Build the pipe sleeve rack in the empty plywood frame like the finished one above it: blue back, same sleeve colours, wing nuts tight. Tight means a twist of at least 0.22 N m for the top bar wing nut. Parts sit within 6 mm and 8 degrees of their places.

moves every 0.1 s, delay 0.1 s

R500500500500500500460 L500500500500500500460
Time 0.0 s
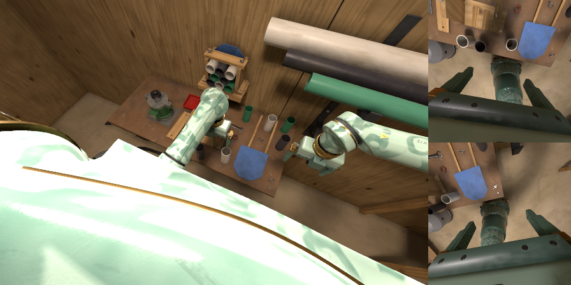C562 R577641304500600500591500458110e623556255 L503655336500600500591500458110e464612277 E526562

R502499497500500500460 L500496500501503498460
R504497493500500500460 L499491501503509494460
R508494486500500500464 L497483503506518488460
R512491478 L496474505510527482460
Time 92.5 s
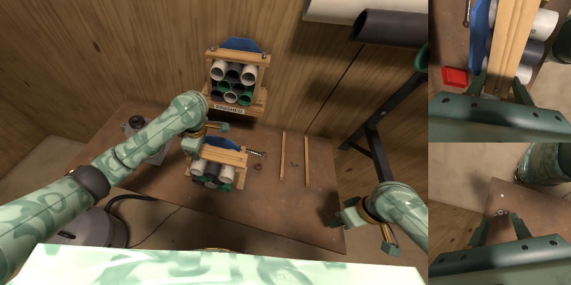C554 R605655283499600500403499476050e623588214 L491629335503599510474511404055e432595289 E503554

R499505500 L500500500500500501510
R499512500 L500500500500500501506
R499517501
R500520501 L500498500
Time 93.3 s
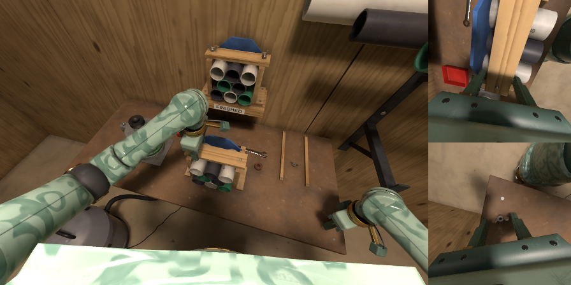C554 R605665283499600499403499476036e619592215 L490627335502599510474510404061e432594290 E503554

L471473502498494497500e466478510
R499500500 L457472503497490495500e452474505
R499497500 L446473505497486494500e448476496
R497491501 L440473507496483493486e449479488
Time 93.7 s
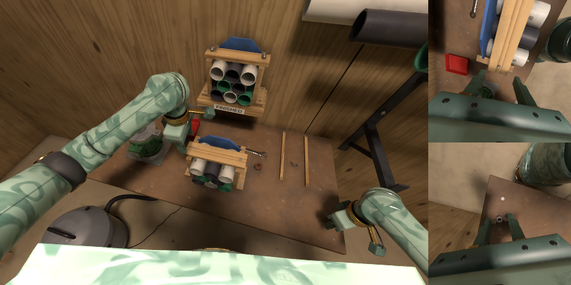C554 R605665284499600499403499476035e618593215 L478616336506599509483510402061e418586294 E503554

R491480503 L438473508496480491500e451480483
R481470506499501501500 L440474508496480491500e455480480
R466465511496504502500 L445476507497482492500e463481480
R454464515494506503500 L450477507497483493500e470482482
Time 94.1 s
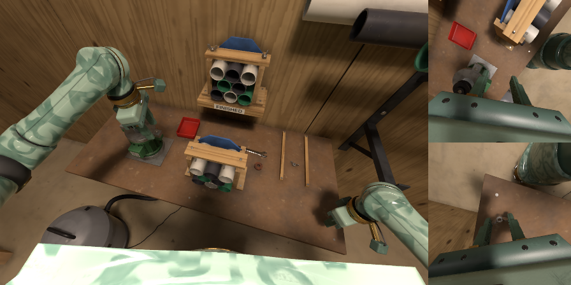C554 R600657285499600499403499476035e621591217 L453604339516598507511505401047e397577286 E503554

R447467518493508504500 L459482506498487494500
R444471518493509504500 L469486505499492496500
R443472519492510504500 L480491503499495498500
R443473519492511503500e485502561 L489495501
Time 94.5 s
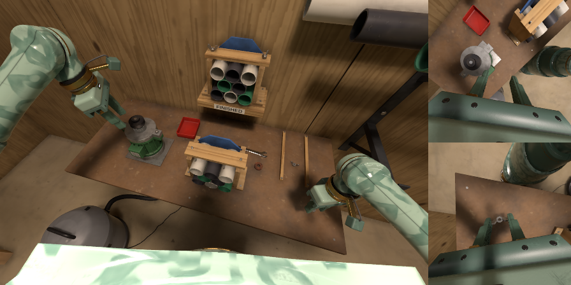C554 R578643292494599490401493487035e620594236 L434596341524597508531500405047e387571279 E503554

R443474520493512502500e480499561 L495497501
R441474520493513502500e476495561 L497498500
R441474521494515500500e471491560 L498499500500499500500
R441474523496516499500e465488557
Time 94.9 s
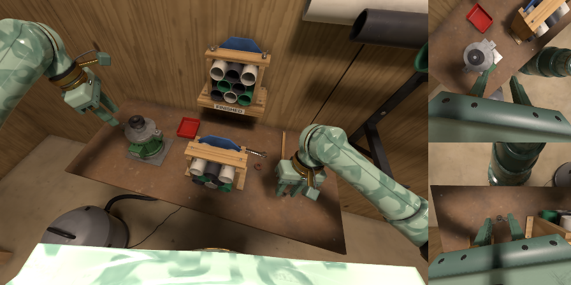C554 R553632300489598481401490506035e612593262 L431595341524597508533500406047e385569279 E503554

R440476525497518498500e460486552 L500500499500500500500
R440479527499519497500e455485548
R440481529501520496500e450484542
R441484531502521495500e446484536
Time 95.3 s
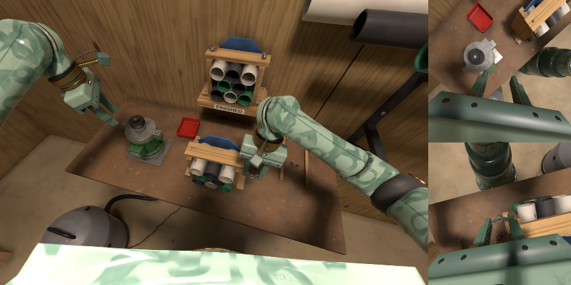C554 R528622311488597479405495531035e594587285 L431595341524597508533500406047e385569278 E503554

R442488533504522494500e442483529 L500499500
R443492535506522494500e440483522
R447495534507522494500e441485513
R454499530508521494500
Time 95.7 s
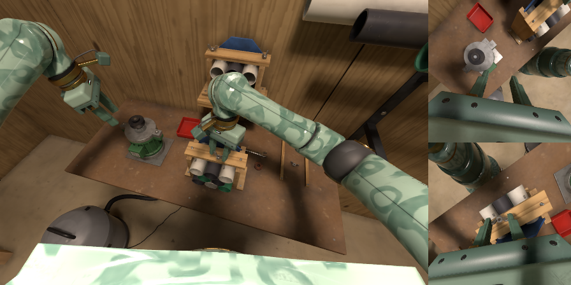C554 R503617324492599486419502559035e570579298 L431595342524597508533500406047e385569278 E503554

R463503526508518495500
R472506521507516496500
R483506513505511498500
R491505507503506499500
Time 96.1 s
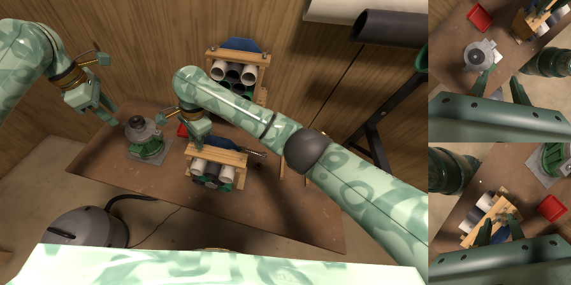C554 R487618335499600497439501579035e549574300 L431595342524597508533500406047e385569279 E503554

R497503503502503499500
R498501501
R499501500
hold
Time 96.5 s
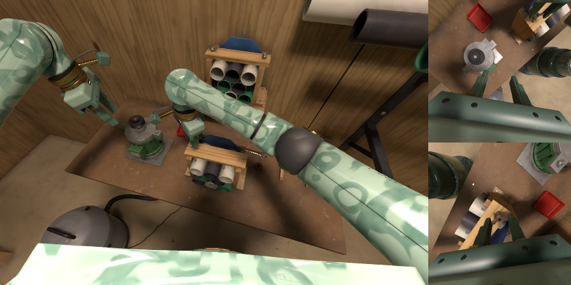C554 R484619337500600500444500583035e545573299 L431595342524597508533500406047e385569278 E503554

hold
hold
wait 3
R500501499
R499503497
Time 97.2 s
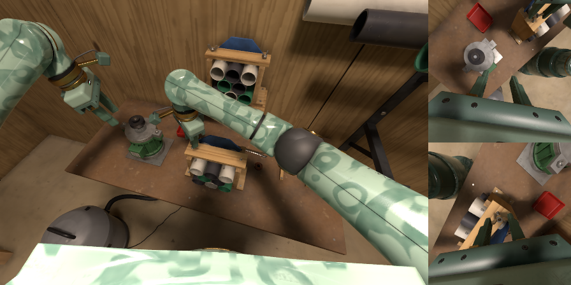C554 R484619337500600500444500583035e545573299 L431595342524597508533499406047e385569278 E503554

R498504496
R498504497
R499504498
R500504498
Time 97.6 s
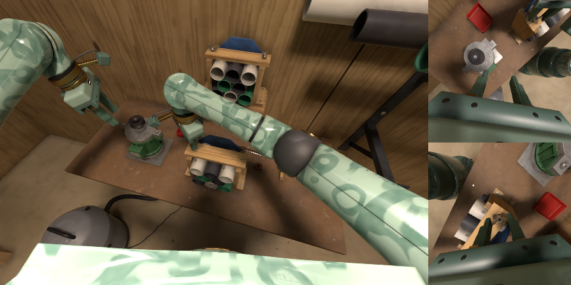C554 R483621336500600500443500583035e545574299 L431595342524597508533499406047e385569279 E503554

R500504499
R501504500
R500505499
R500504500
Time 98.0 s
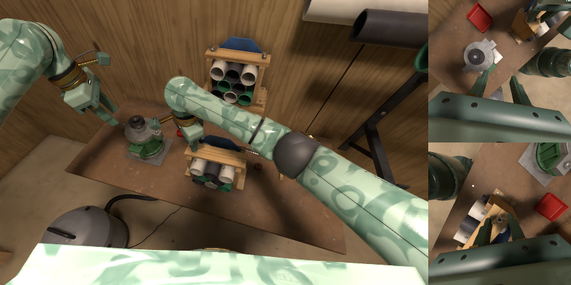C554 R483623336500600501444499583035e545575298 L431595342524597508533500406047e385569279 E503554

hold
R500500500
hold
hold
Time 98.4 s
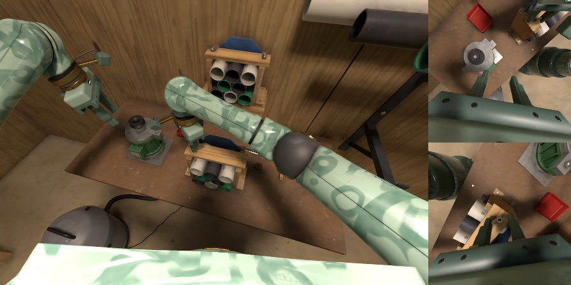C554 R483623336500600500444500583035e545575298 L431595342524597508533499406047e385569278 E503554

hold
hold
hold
hold
R499501499
R499503498
hold
R500500500500500500500
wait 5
R500500500500500500511
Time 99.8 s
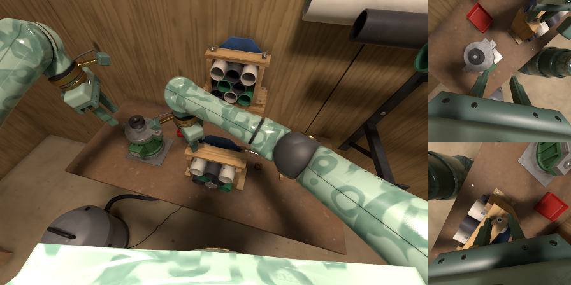C554 R483623336500600501444500583035e545575298 L431595342524597508533500406047e385569279 E503554

hold
hold
R500499499500500501500
hold
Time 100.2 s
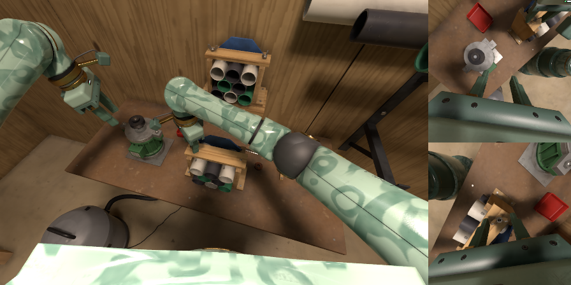C554 R483623336500600501444500583046e545575298 L431595342524597508533499406047e385569278 E503554

R500497499
R500492500
R507485500500502499500
R518479500500505499500
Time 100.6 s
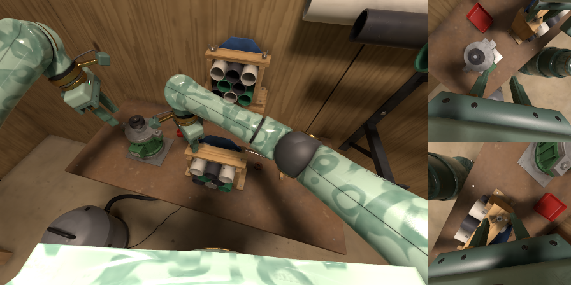C554 R483621336499600501444499583046e546575298 L431595342524597508533499406047e385569278 E503554

R534480502499509499500
R552486505498512498500
R563495507499514498500
R569503507499515498484
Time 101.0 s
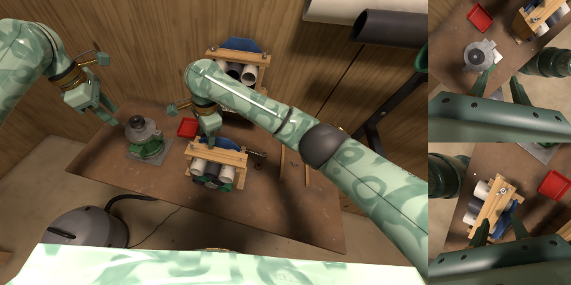C554 R501614338502600500456501590046e558573302 L431595342524597508533499406047e385569278 E503554

R569510506498515498500e552506491
R569516506499516498500e548510486
R568523505500517498500e545513481
R565528503500516498500e540514478
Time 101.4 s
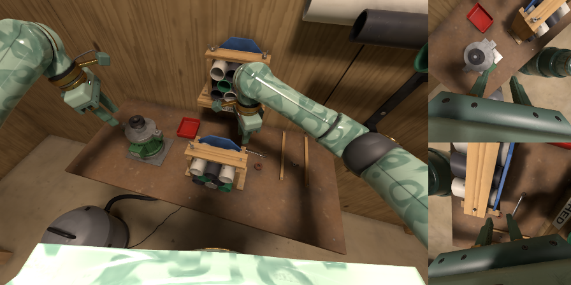C554 R530619342503600498479502598030e582575299 L431595342524597508533499406047e385569278 E503554

R562531501500516499500e535514475
R561534500501516500500e532514472
R560535500501515500500e529513472
R558535499501514501500e525511473
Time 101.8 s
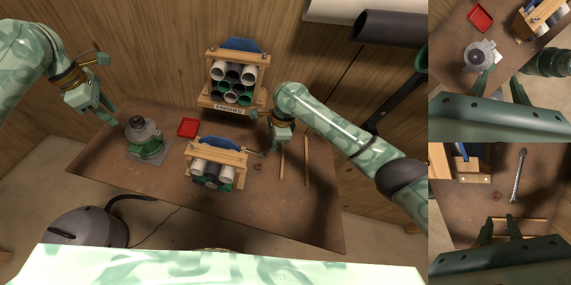C554 R557634343503600498503502600030e598582288 L431595342524597508533500406047e385569278 E503554

R555534499502513501500
R550532499502511501500
R541529499502509501500
R531525499502508501500
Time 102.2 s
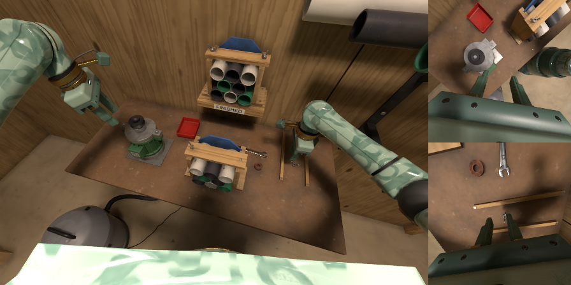C554 R580649343501600499522501598030e607586278 L431595342524597508533500406047e385569279 E503554

R519519500501506501500
R510512500
R504506500
hold
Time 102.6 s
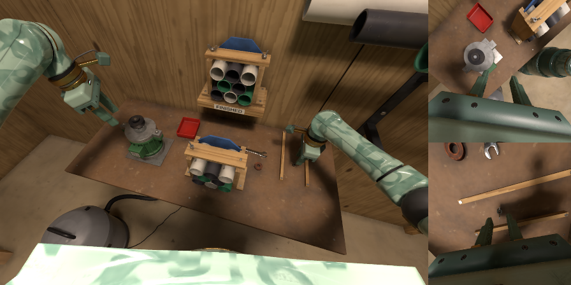C554 R588656343500600500528500596030e609587275 L431595342524597508533499406047e385569278 E503554

R500501499
hold
R500500500500501500500
hold
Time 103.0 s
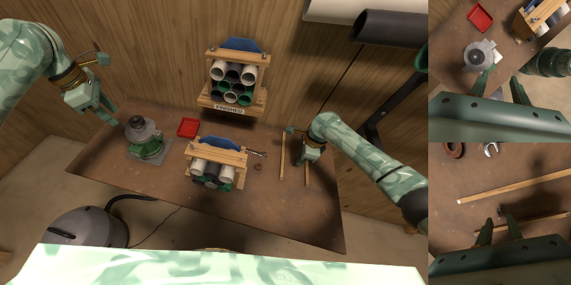C554 R588657343500600500528500596030e609587274 L431595342524597508533500406047e385569278 E503554

hold
R499500500500501500500 L501500499
R498504500500510500500 L508503499500499501500
R497509501500518500500 L517507498500498502500
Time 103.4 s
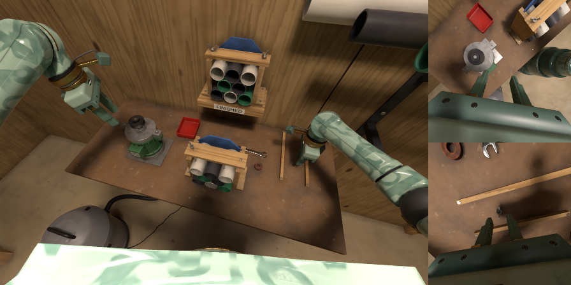C554 R588657343500600500531500595030e608587275 L431595341524597508534500406047e385569279 E503554

R498516501500518500500 L530512497499496503500
R499520501501513500500 L542517495498494505500
R500519500501507500500 L551520494498493507500e529512523
R500514500500502500470 L555521494497491508500e536511527
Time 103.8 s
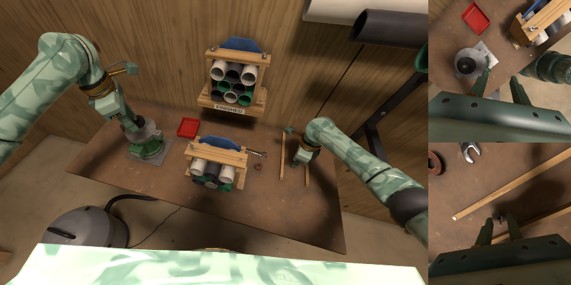C554 R587664343500600500552500585030e605590275 L446601340517598508540500408047e391572283 E503554

R500507500 L555520495497491507500e539507528
L552519495497492507500e540504526
L548518495496493506500e540504522
R500499499 L542516496496494504500e538504517
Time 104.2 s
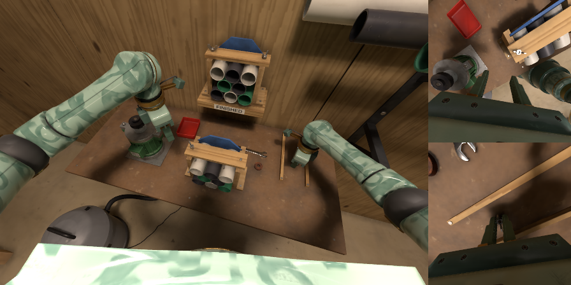C554 R587667344500600500553500585013e603591276 L469610338505600504551501414047e407575295 E503554

R500496499 L534515496497496503500
R498491499 L524513497498497502500
R492481498 L514510498499498501500
R484471496500501500500 L506506499
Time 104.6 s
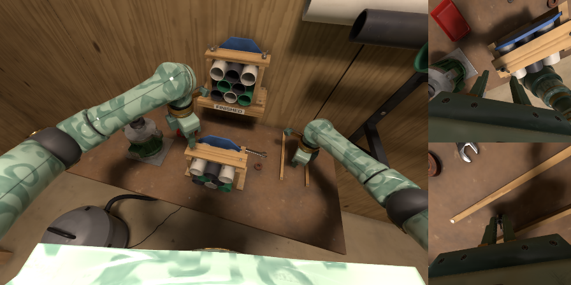C554 R586664343500600500553500585013e604590275 L483617337500600499556500417047e421577301 E503554

R473463492500502500500 L502503499
R462459489500502501500 L501501499
R455457486500502501500 L500500499500500500500
R453458485499502500500 L500500500
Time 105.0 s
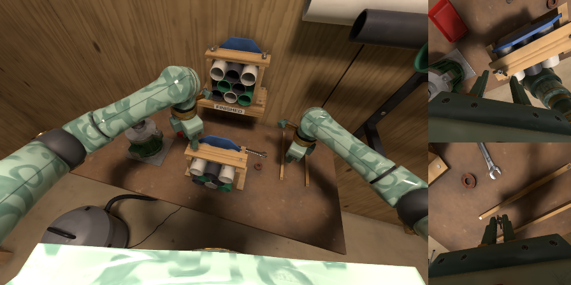C554 R573648340500600501555499584013e607588274 L484618337500600499557500418047e423578301 E503554

R451461485499502500500
R450461485499502501500
R448463485499502501500
R449468486499502500500
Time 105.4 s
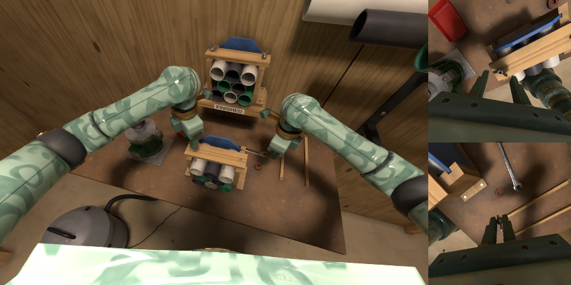C554 R552631333499600501558499582013e605585280 L484618337500600499557500418047e423578301 E503554

R450474487499502500500
R454481488499502500500
R462489491e476496516
R470495493500501501500
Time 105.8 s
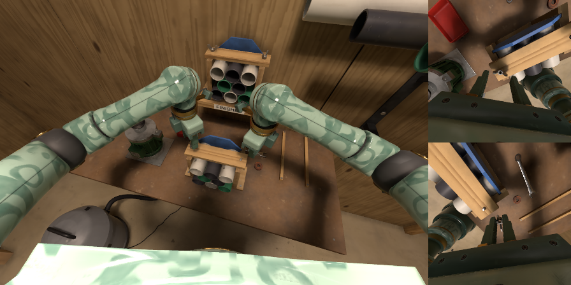C554 R532621327500600501560499580013e596579291 L484618337500600499557500418047e423578301 E503554

R481500495500501501500
R490501498
R496501499
R498501499
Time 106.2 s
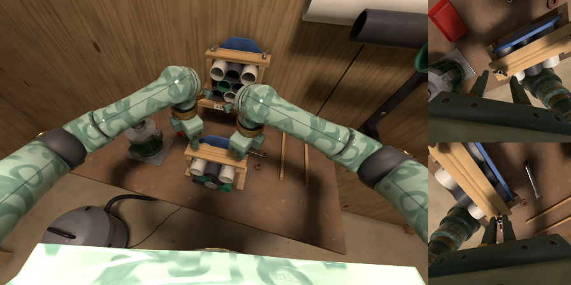C554 R525621326500600500561500580013e589580294 L484618337500600499557500418047e423578301 E503554

hold
hold
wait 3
R500501500
R499503500
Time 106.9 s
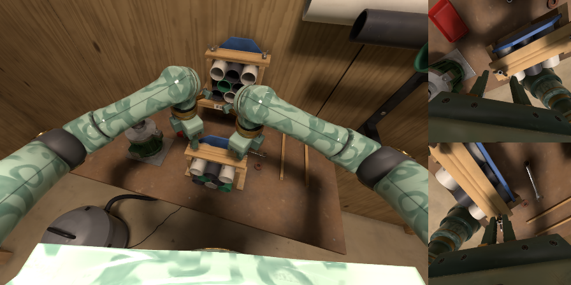C554 R525621326499600500561500580013e589580294 L484618337500600499557500418047e423578301 E503554

R499504500
R500505500
R500504500
R500504499
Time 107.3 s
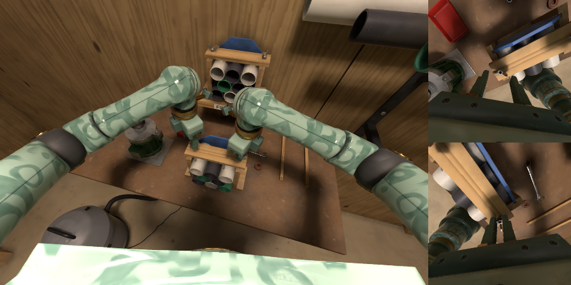C554 R524623326500600500561500580013e589581293 L484618337500600499557500418047e423578301 E503554

R500504499
R500504500
R500503500
R500502500
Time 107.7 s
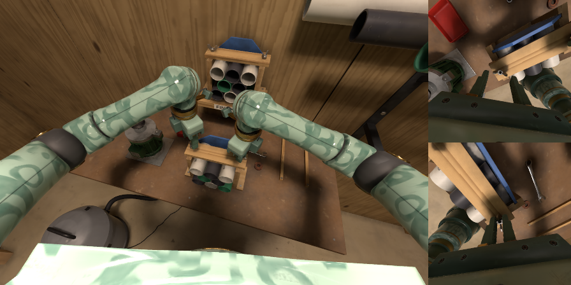C554 R524625326500600500561500580013e588582292 L484618337500600499557500418047e423578301 E503554

hold
hold
R500500500
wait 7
R500500500500500500534 L500503499
L500506499
L500505500
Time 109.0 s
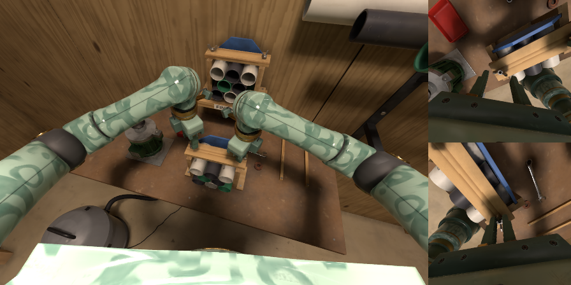C554 R524625326500600500561500580021e588582292 L484619337500600499557500418047e423578301 E503554

R500499499500498500500
R500499499500486500500
R500499500500472500500
R500500500500461500500e497506497
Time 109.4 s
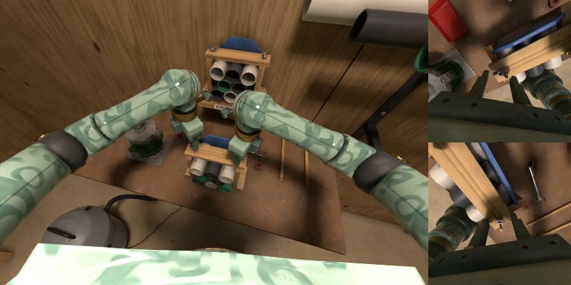C554 R524625326500600500554500584047e588583292 L484620337500600499557500418047e423579301 E503554

R500499499500455500500
R500499499500453500500e496507496
R500498499500453500500 L500500499
R500499499500453500500e495507496 L500505499
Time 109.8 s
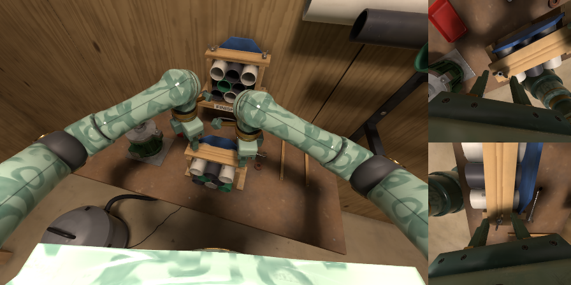C554 R524625326499600500493500600047e587585291 L484620337500600499557500418047e423579301 E503554

R500499500501454499500 L500509499
R500499500501458499500 L500510499
R501499501500466500500e496505497 L498508498
R507500508500480500500 L491505493
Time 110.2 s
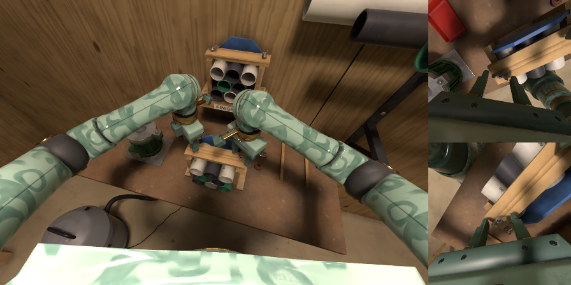C554 R524624326500600500431500573047e585587289 L484623337500600499557499418047e424581299 E503554

R513500515500493500500 L483501489
R518499508 L480500498
R520499494 L482500512
R519500481 L489500523
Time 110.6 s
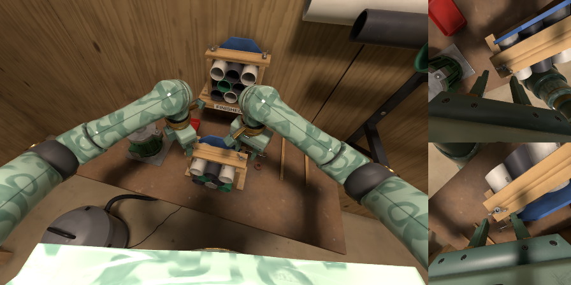C554 R529624330500600499419500559047e587588288 L478625335500600500556500417047e418582297 E503554

R514500473e520503486 L497499528e513499506
R500501472 L509499526
R487500476 L520499519
R478501484 L524499507
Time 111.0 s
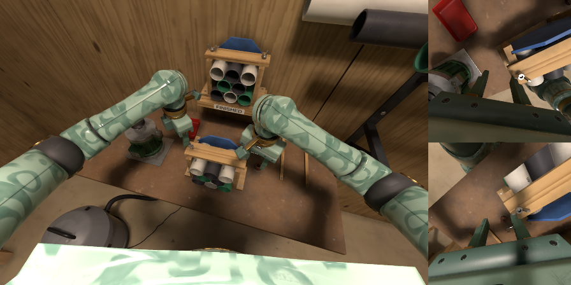C554 R534624320500600500419499559048e594589284 L476625345500600499556499417047e422581299 E503554

R477500496 L521500495
R483500508 L513500485
R489499517 L504500479
R501499523e490501503 L492500477
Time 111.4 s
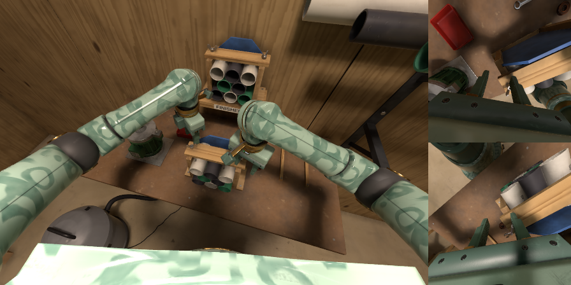C554 R526625318500600500420500559047e589589287 L484625345499600499556500417046e428581301 E503554

R513499523e499502499 L480500481
R520499513e509501496 L476500492
R522500501 L478500505
R518500490 L487500514
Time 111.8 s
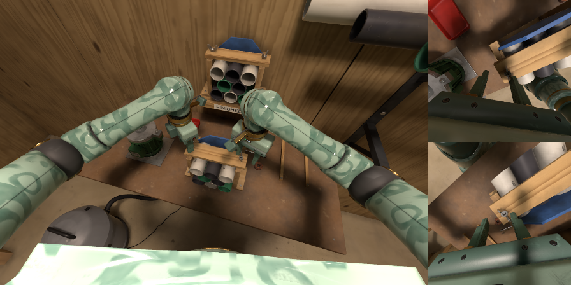C554 R530625326499600499419500559048e589589287 L478625338500600500557500418047e420582297 E503554

R511500482 L496500520
R498500477 L509499521e521499508
R486501477 L520499517
R479501485 L524499506
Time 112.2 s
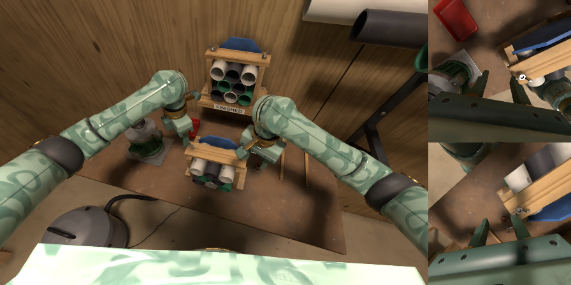C554 R534625320500600500420499559048e595589284 L476625345500600499556499417047e423581299 E503554

R478500495 L522499497
R486499500 L513499495
hold
L502500498
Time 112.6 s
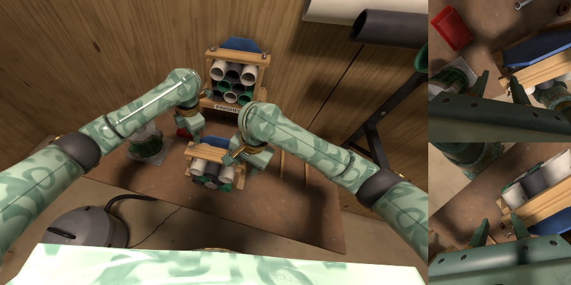C554 R527625316500600500420500559047e590589286 L484625347499600499556500417046e430581301 E503554

hold
hold
hold
R496500508e492503502 L501500489
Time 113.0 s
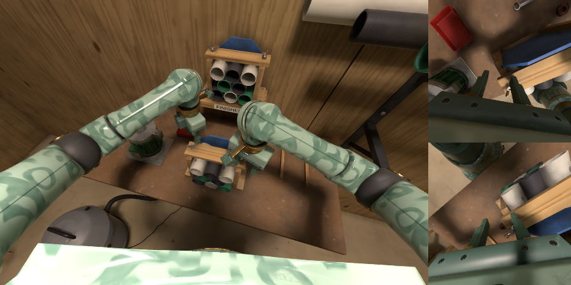C554 R527625316500600500419500559047e590589286 L485625346500600499556500417046e430581301 E503554

R495500518e486502504 L499500480
R503500523e491500503 L489500478
R513499523e500499501 L480500482
R520499514e509500497 L476501492
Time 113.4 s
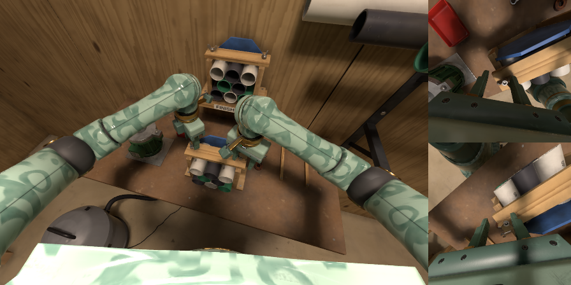C554 R526625323500600499419500559047e587589287 L483625340500600500557500418046e425582299 E503554

R521499501 L478500504
R518500489 L487500515
R511500482 L497499521
R498501477 L509499521
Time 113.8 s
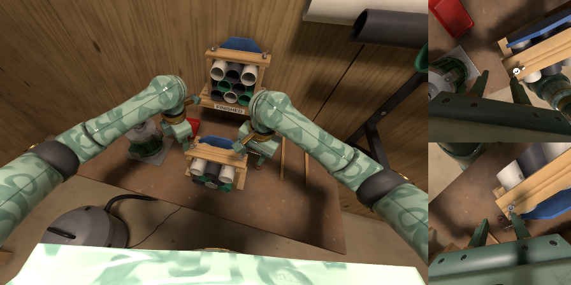C554 R534625325499600500419500559048e592589285 L475625341500600499557499418047e419582297 E503554

R486501477 L520499517
R479500485 L523499507
R478500497e482502507 L521500494e515504501
R483500508e481502507 L513500484
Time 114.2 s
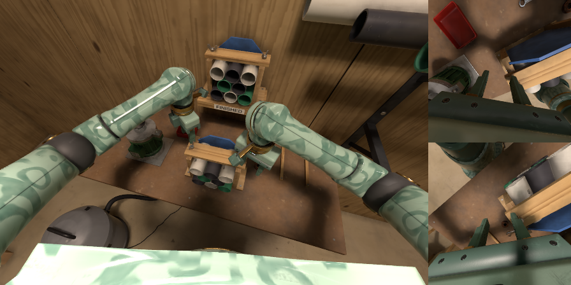C554 R530625316500600500420500559047e593589284 L481625348499600499556499417047e428580301 E503554

R489499516e484501507 L504500479
R502499523 L492500478
R513499523 L480501480
R520499514 L475500491
